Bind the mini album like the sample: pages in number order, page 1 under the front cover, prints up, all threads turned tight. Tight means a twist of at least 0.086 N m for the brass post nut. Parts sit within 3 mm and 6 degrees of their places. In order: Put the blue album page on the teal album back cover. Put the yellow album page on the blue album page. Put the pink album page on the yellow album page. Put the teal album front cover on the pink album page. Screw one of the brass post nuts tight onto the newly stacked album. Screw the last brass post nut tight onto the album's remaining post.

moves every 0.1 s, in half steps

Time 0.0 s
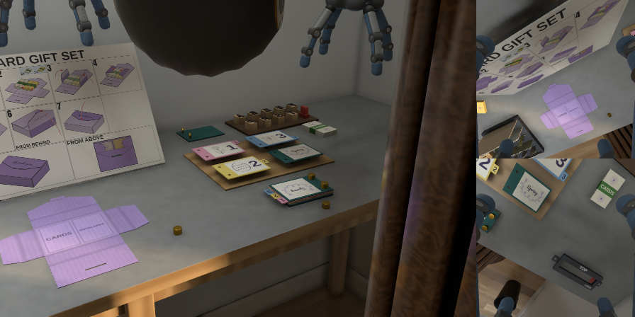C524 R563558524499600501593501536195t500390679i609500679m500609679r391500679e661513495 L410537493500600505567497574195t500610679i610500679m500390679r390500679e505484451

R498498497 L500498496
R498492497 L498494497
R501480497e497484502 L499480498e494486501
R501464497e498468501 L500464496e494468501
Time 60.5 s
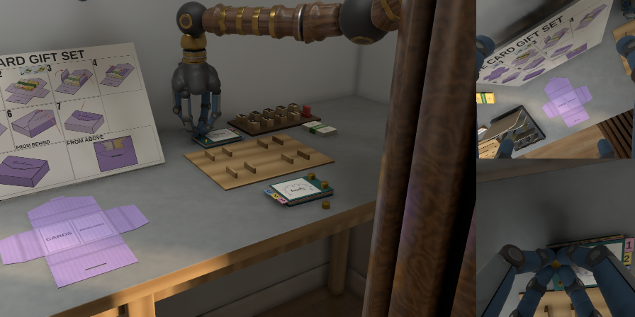C524 R473610548500600500589500455010t500486678i515500678m500515678r485500678e565532499 L409517493500600505567497574195t500610679i610500679m500390679r390500679e506463451

R501500497500594500500
R501500497500596500500
R500500496500596500500
R500500496500596500500e484516486
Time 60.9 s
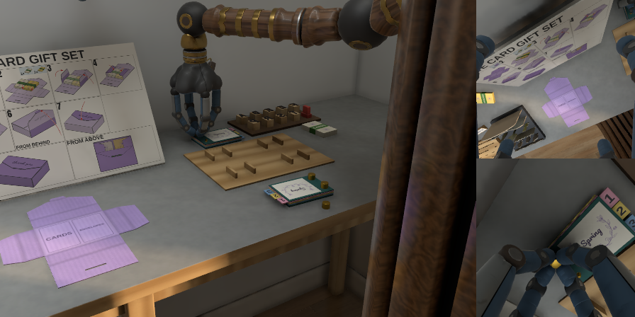C524 R473610548500600500537500407010t500486678i515500678m500515678r485500678e565534497 L409517493500600505567497574195t500610679i610500679m500390679r390500679e506463451

R500500496502596499500
R500500496502596499500
R500500496500596500500
R501500497500598500500
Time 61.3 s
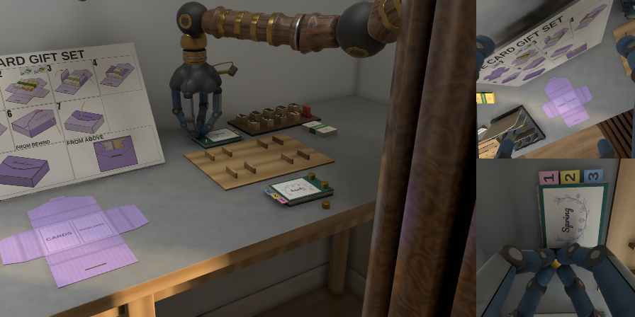C524 R473610548500600500465500406010t500486679i515500678m500515678r485500678e564538495 L409517493500600505567497574195t500610679i610500679m500390679r390500679e506463451

R501500497500600500500
R501500497500600500500e481516484
R500500496500600500500
R500500496500600500500
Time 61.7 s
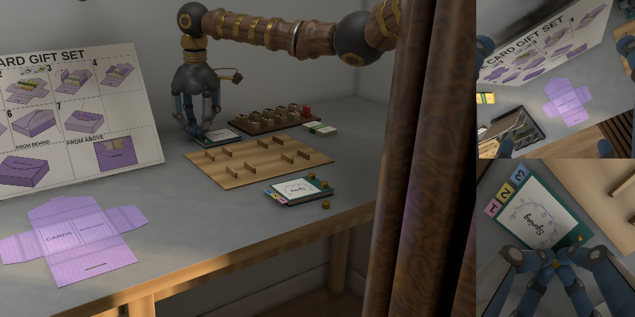C524 R473610548500600500410500456010t500486679i515500678m500515678r485500678e562542493 L409517493500600505567497574195t500610679i610500679m500390679r390500679e506464451

R500500496500600500500
R501500497500600500500
R501500497502580499500
R501500497502542499500
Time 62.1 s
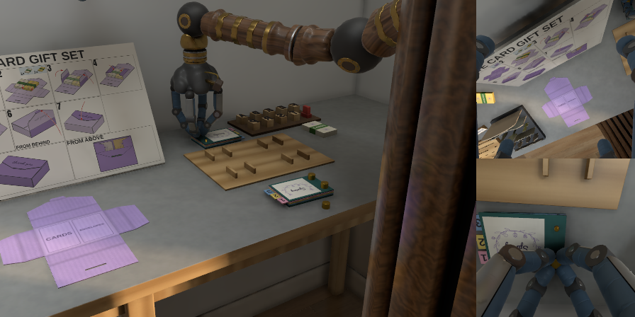C524 R473610548500600500403500525010t500486678i515500678m500515678r485500678e560545490 L409517493500600505567497574195t500610679i610500679m500390679r390500679e506464451

hold
hold
R501498497500496500500t500510495i486500492m499486492r513501493
R501496497500486500500t500504498i495500497m500494497r505500497
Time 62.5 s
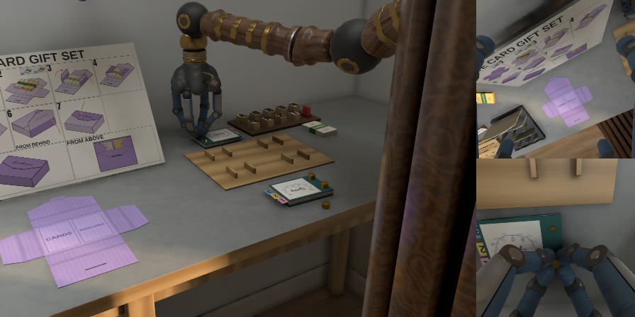C524 R473610548500600500404500530010t500486679i515500678m500515678r485500678e560545490 L409517493500600505567497574195t500610679i610500679m500390679r390500679e506464451

R501492497500452500500t500499500i501500500m501500500r499500500
R501490497500418500500t500499500m501501500
R499486498500402500500t500498500i502500500m501502500r499500500
R501486497500400500500t500498499i502500499m500502499r498500499
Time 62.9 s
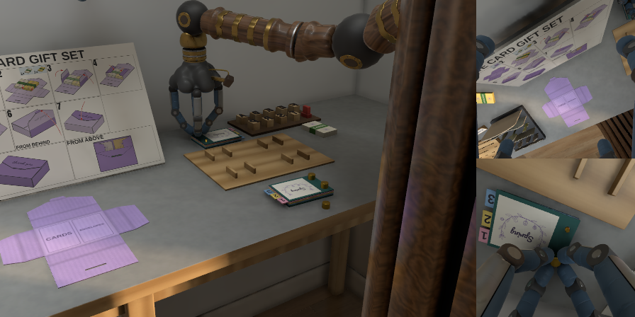C524 R473609548500600500403500477014t500483679i517500678m500517679r483499679e562542492 L409517493500600505567497574195t500610679i610500679m500390679r390500679e506464451

R502486499500402500500t500496500i504500500m500504500r496500500
R501488497500404500500e495482508
R501488497500404500500
R501488497500402500500
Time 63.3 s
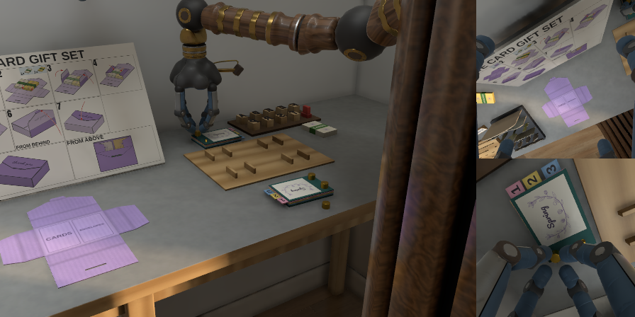C524 R473607548500600500444500417021t500480679i520500678m500520679r480499679e564539495 L409517493500600505567497574195t500610679i610500679m500390679r390500679e506463451

R502488499500402500500t500499500i501500500m500501500
R501488497500404500500r499501500
R501488497500404500500
R500488496500402500500
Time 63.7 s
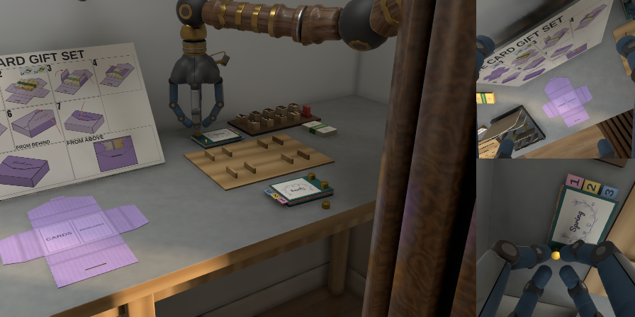C524 R473604548500600501514501401023t500479679i521500678m500521679r479500679e565534498 L409517493500600505567497574195t500610679i610500679m500390679r390500679e506463451

R501490497500402500500
R501490497500402500500e491484505
R501490497500404500500
R501490497500404500500
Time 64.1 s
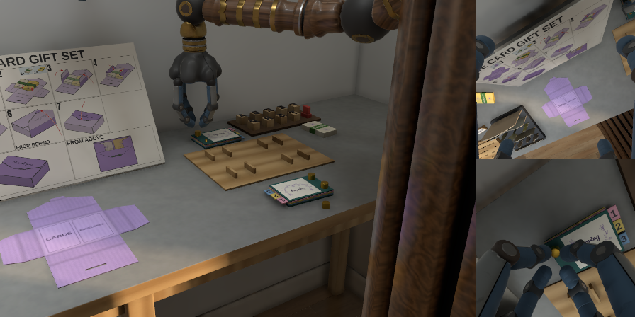C524 R473603548500600500577500437023t500479679i521500678m500521679r479500679e567530500 L409517493500600505567497574195t500610679i610500679m500390679r390500679e506463451

R501490497500402500500
R500492496499402498500
R499494498500404500500
R501496497500404500500
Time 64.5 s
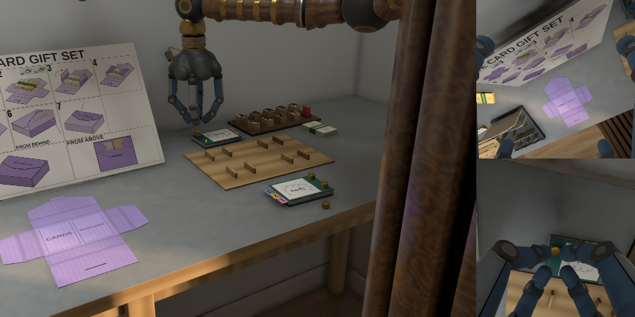C524 R473602548500600501600500506023t500479679i521500678m500521679r479500679e567526502 L409517493500600505567497574195t500610679i610500679m500390679r390500679e506463451

R501494497500404500500e493464511
R501494497500404500500e492444517
R502494499500410500500e489446513
R502494499498444501500
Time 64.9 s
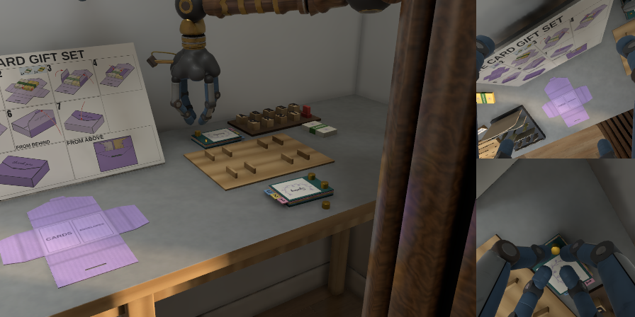C524 R473601548500600501571499570023t500479679i521500678m500521679r479500679e568516505 L409517493500600505567497574195t500610679i610500679m500390679r390500679e506463451

R501496497498480501500
hold
hold
R501504497500462500500t500503500i499500500m500498500r502500500
